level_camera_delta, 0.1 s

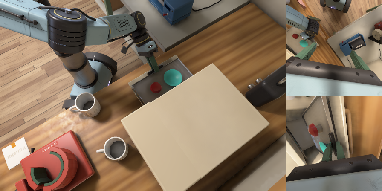R 47 675 388, 42 67 -62, -37 75 56, 14. L 6 354 644, 0 100 0, 20 0 98, 110. Camera 761, -1 93 36, 100 1 0

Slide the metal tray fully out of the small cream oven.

R494502510501500500495 L500500500
